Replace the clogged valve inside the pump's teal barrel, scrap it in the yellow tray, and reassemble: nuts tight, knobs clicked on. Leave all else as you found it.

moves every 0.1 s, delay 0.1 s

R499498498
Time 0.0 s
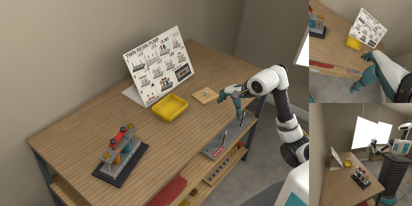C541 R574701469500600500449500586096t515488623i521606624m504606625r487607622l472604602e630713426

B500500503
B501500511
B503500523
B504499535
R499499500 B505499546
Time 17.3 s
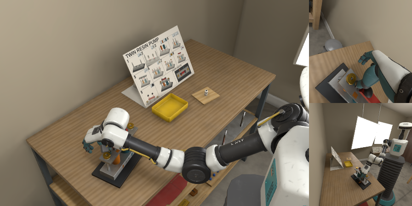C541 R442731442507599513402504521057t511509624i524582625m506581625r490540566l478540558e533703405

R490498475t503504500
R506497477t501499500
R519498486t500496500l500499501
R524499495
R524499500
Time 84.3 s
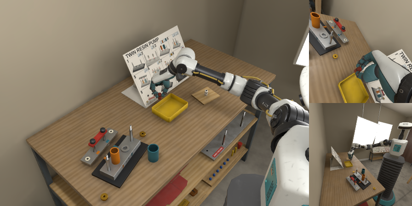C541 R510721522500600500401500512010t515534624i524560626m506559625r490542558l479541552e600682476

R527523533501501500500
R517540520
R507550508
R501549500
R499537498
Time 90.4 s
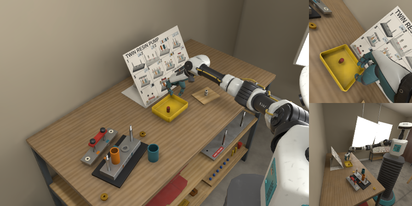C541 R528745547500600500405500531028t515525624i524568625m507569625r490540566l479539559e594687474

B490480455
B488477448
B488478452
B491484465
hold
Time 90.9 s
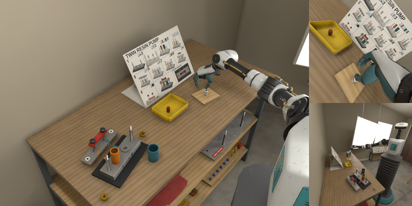C541 R566745563500600500410500544028t515525624i524568625m507569625r490540566l479539559e617687480

hold
hold
hold
hold
hold
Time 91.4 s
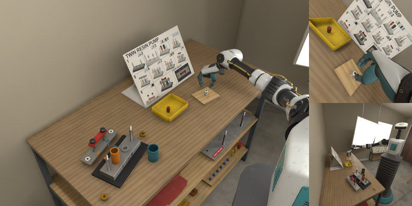C541 R568745563500600500411500545028t515526624i524568625m507569625r490540566l479539559e621687480

R502498499
hold
hold
hold
R500499497
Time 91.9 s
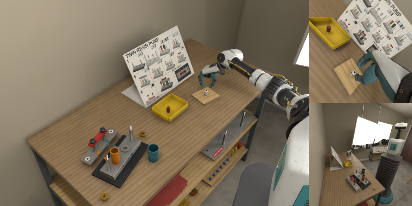C541 R569745564500600500411500545028t515526624i524568625m507569625r490540566l479539559e621687480

R501505498
R502512499
R502517500
R501519499
R500517498
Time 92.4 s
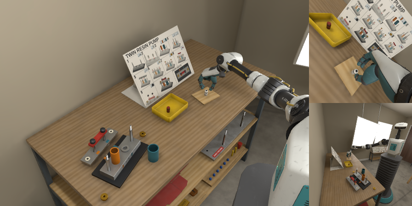C541 R569752564500600500411500545028t515526624i524568625m507569625r490540566l479539559e616689480

R500513497
R501506497
hold
hold
hold
hold
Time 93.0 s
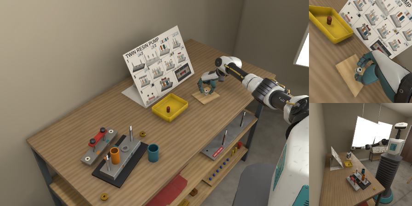C541 R569756564500600500411500545028t515526624i524568625m507569625r490540566l479539559e612689480

hold
R500497495
hold
hold
R501497497
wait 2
Rt500505500i500495500m500495500
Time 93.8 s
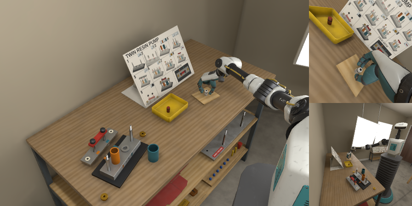C541 R569756564500600500411500545028t515526624i524568625m507569625r490540566l479539559e613690479

hold
Ri500495500m500495500
Rt500504500i500495500m500495500
Ri500495500m500495500
Rt500504500i500495500m500495500
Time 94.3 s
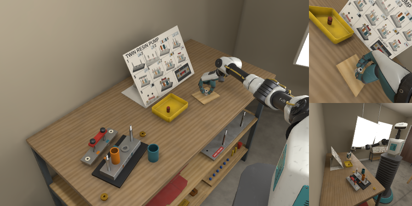C541 R569756564500600500411500545014t515532624i524560625m507561626r490540566l479539559e614690479

Rt500499500i500495500m500499500
Ri500495500
Rt500502499i500499499m499498499
Rt501508498i499499499m499496498r500500499l500500499
Rr500500497l500500498
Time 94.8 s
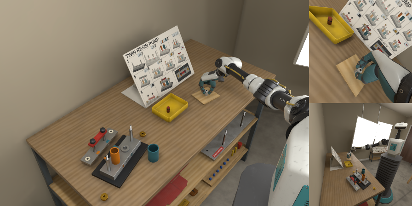C541 R569756564500600500411500545011t515532624i524556625m506559625r490540566l479539559e614690479

Rm500497499l500500497
R500491496t500505499i500498499r500500497
R499481495l500501498
R494471491r500501498
R486464483500499500500
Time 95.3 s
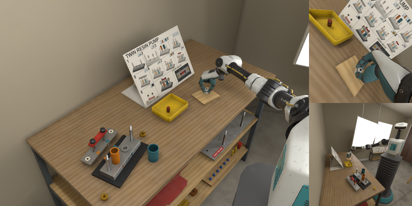C541 R569752563500600500411500545010t515533624i524557625m506559625r491540562l479539556e617690479

R478459475500498500500t500506499r499501498l500501498
R473456470500498500500i499497500m500496499
R469454467499498501500t500507498r500501498
R468455466499497501500i499497499m500495498l500500499
R466458465499497500500t500507498r500501498
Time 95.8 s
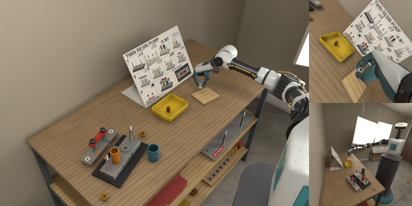C541 R554729548500600500409500542010t515533624i524556626m506559626r490542559l478541554e632682481

R465461464500497500500l500501499
R462463462500497500500
R461468460499497500500
R459472459499497500500
R458477458500497500500
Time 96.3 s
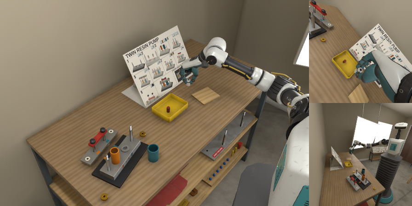C541 R535712529500600500407500538010t515533624i523556625m506559626r490542558l478542553e621689479

R457483457500496500500
R456489455500496500500
R456495455500496500500
R456502455500497500500
R457508456500497500500
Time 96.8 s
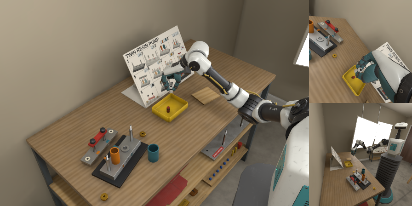C541 R515708509500600500405500532010t515533624i523556625m506559626r490542558l478542553e598702470

R460512459500497500500
R465514463500497500500
R474513473
R483509482501498500500
R492503491
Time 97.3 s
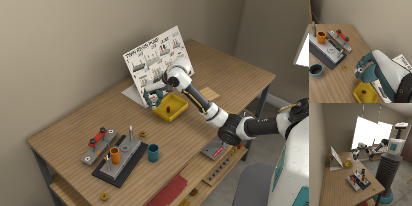C541 R497715491500600500404500528010t515533624i523556625m506559626r490542558l478542553e575711448

hold
hold
hold
hold
R500499499
R500500500
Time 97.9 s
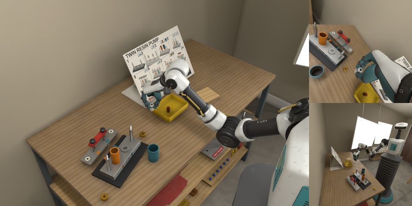C541 R496716490500600500404500527010t515533624i523556625m506559626r490542558l478542553e574711447

R501499500
hold
hold
hold
B500501502
B503506514
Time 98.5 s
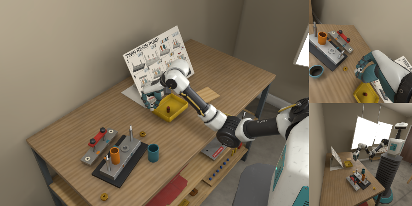C541 R496716490500600500404500527010t515533624i523556625m506559626r490542558l478542553e574711448

B507515532
B511522547
B512525552
B511522545
B507514529
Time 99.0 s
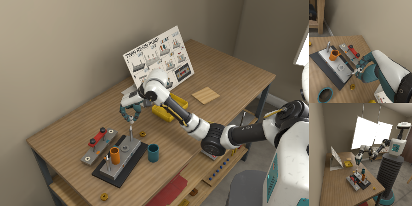C541 R469716465500600501401500513010t515533624i523556625m506559626r490542558l478542553e553711435

hold
hold
hold
R500500500499500500500
R496499496
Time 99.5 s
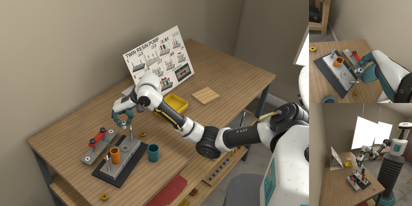C541 R469716464500600500401500511010t515533624i523556625m506559626r490542558l478542553e552711434

hold
hold
hold
hold
R501507499
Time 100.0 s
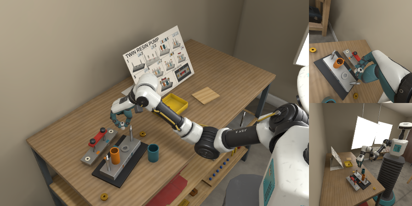C541 R468716463500600500401500511010t515533624i523556625m506559626r490542558l478542553e551711434

R500517498
R500532498
R501541498
R502546498
R502543499
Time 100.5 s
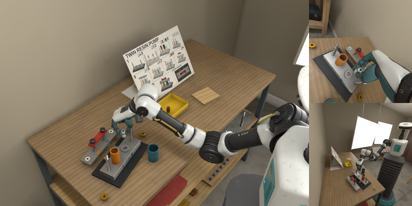C541 R467733463500600500401500511010t515533624i523556625m506559626r490542558l478542553e557716431

R502534499i500498499m500494497
R501521499
R500510499
Rt499506499i500499500m499495498
Rt499505499m499496498r500500501l501499500
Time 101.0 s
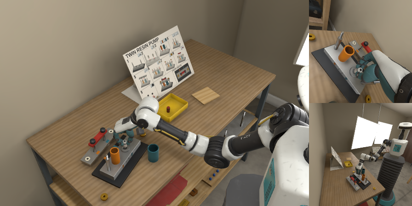C541 R468744463500600500401500511010t515533624i524556625m507559625r490542558l478542553e560719429

Rl501499501
hold
R501500498r500500501
R501504498
R501508498
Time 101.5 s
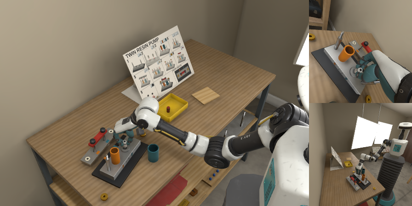C541 R468744463500600500401500511010t515532625i524556625m506559625r490542559l479541554e560719429

R500510499
R500507499
hold
hold
hold
Rt500503499i500499500m500498499
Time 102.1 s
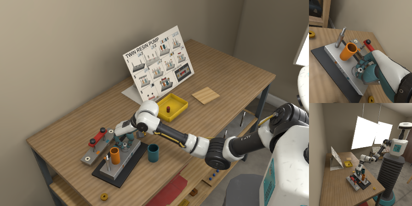C541 R468748462500600500401500511010t515532625i524556625m506559625r490542559l479541554e561720428

Rt501500500i500499500m500499500
Rt500498500i500502500m500502500
Rt500496500i500505500m500504500
Rt500490500i500514500m500511500r500500502l500500501
Rt500480500i500524500m500522500l500500503
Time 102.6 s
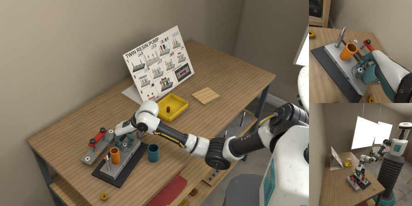C541 R468748463500600500401500511017t515529625i524560625m506562625r490542559l479541554e561720428

Rt500481500i500523500m500521500
Rr500500502
Rl500500502
Rr500500502
Rr500500502
Rl500499501
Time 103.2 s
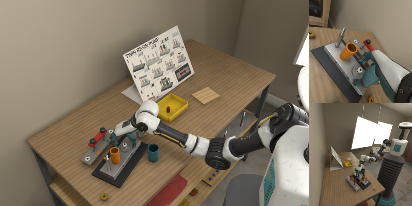C541 R468748463500600500401500511062t515508625i524585625m506585625r490542563l478540558e561720428

R501494498r500499502
R501484498
R506474493l501500501
R514468483r500499501l501500501
R529470476
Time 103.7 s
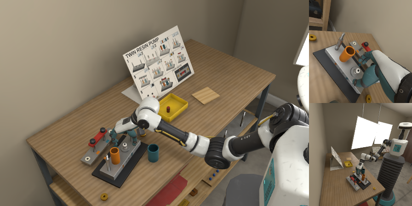C541 R470740460500600500401500511062t515508625i524585625m506585625r490541566l479540559e562720428

R544475474
R554489484500500500500
R556505499
R547514510
R533514512
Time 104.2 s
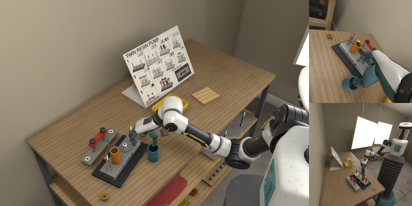C541 R492736455499600501401499511062t515508625i524585625m506585625r490540566l479539560e580725432

R518509508
R507504502
hold
R499499498
hold
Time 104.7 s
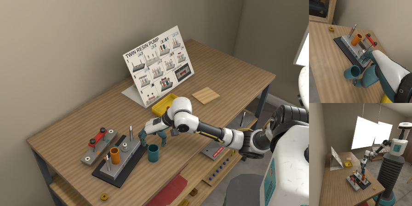C541 R499740458499600500401499511062t515508625i524585625m506585625r490540566l479539560e595723441

hold
hold
R500499500
hold
hold
R500499499
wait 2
R499509499
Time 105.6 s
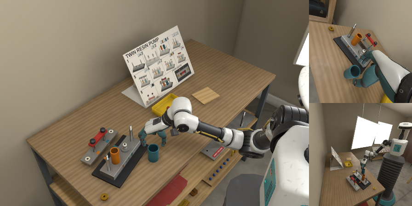C541 R499740458500600500401500511062t515508625i524585625m506585625r490540566l479539560e595722442

R499519499
R500525498
R500521498
R500513498
R500504499
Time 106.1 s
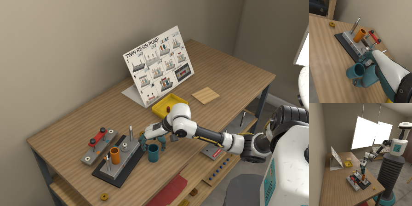C541 R499750458500600500401500511062t515508625i524585625m506585625r490540566l479539560e596725437

hold
hold
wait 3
R499498498
hold
hold
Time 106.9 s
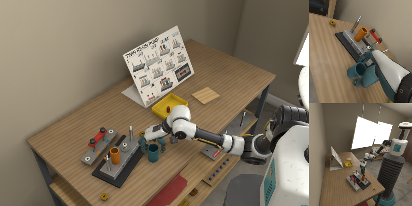C541 R498750458500600500401500511062t515508625i524585625m506585625r490540566l479539560e596725436

hold
Rt500503500i499495500m500495500
hold
Rt500504500i500495500m500495500
Rt500503500i500495500m500495500
Rt500504500i500495500m500495500
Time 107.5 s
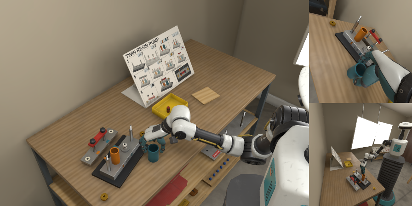C541 R498750458500600500401500511052t515512625i524579625m506579625r490540566l479539560e596725436

Rt500504500i500495500m500495500
Rt500504500i500495500m500495500
Rt500500499i500495500m500495500
Rt500502500i500499500m500499500
Rt501508499i500499499m500499499r500500498l500500499
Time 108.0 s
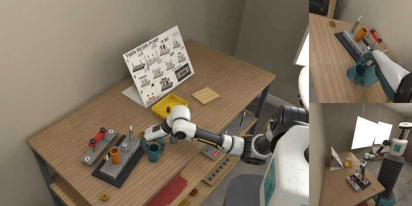C541 R498750458500600500401500511045t515513624i524573626m506573626r490540566l479539560e596725436

Rt501512499i500498499m500498499r500500497l500500497
Rt501510499r500500497
R500493499t500509499i499495500m500495499r500500497l501500497
R498484499r500500497
R491472501r500500497l501501498
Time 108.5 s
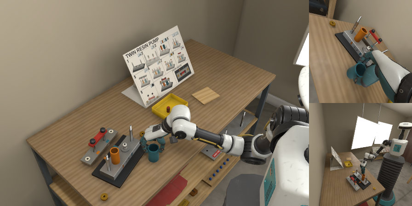C541 R498748458499600500401499511043t515516624i524574626m506574625r490540562l479540556e595725437

R480463503m500495499r500500497l500500498
R468458504
R459460505r500501497l500500498
R453469506500500499500
R451482507
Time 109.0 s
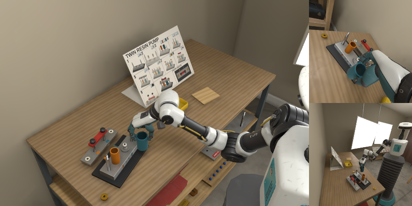C541 R484731460500600500401500511043t515516624i524574626m506574625r491540558l479540553e577722437

R457493505i500495499r499501499l500501499
R469501504
R483503502
R494501500r500502499l500501499
hold
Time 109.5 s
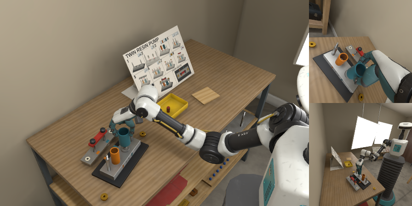C541 R467730463501600499401501511043t515516624i524574626m506574625r490541557l478541552e556715432

hold
hold
hold
R501499499
hold
hold
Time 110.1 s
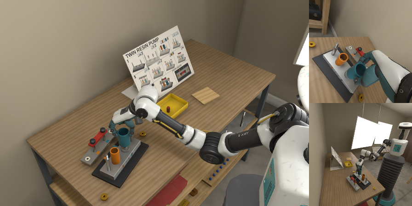C541 R467730463500600500401500511043t515516624i524574626m506574625r490543556l478542551e556716431

hold
R500504499
R500511498
R500516498
R501516499
R501515499
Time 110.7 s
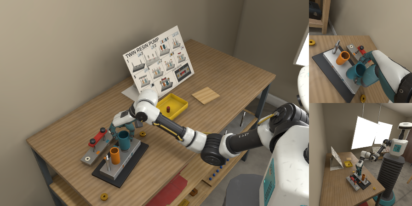C541 R467735463500600500401500511043t515516624i524574626m506574625r490543556l478542551e557717430

R501513498
R501507498
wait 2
Rt500507499i499496499m500496499
Rt500502500i500499500m500499500
Rt500499500i500501500m500501500
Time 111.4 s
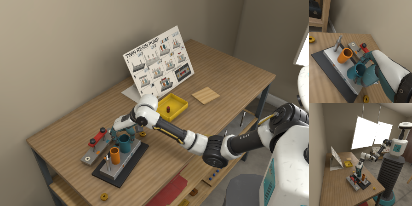C541 R467740463500600500401500511044t515515624i524574625m506574625r490543556l478542551e559718429

Rt500497500i500503500m500503500
Rt500495500i500505500m500505500
Rt500492500i500510500m500510500r500498504l501498502
Rt500496500m500508500r500499503l500499503
Rr500498507l501498506
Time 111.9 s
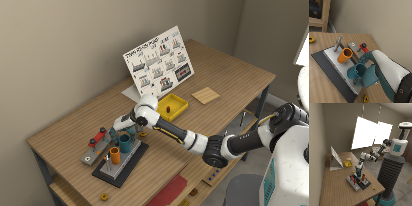C541 R467740463500600500401500511061t515508625i524583626m506584626r490541559l478540553e559718429

R500497499
R500490499t500501500r500500504l500500502
R500482499r500500502l500500502
R500474499500501501500r500500502
R497472500500502500500
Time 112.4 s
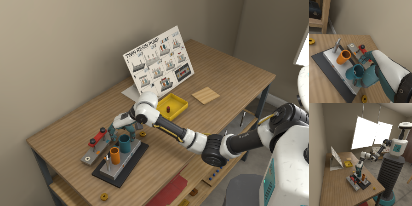C541 R467735463500600500401500511061t515509624i524585625m506585626r490541565l479539558e557717430

R483470505500507500500r500500501l500500501
R468472510500513500500l500500501
R456483513500518500500
R452494514501520500500
R457508512501517500500
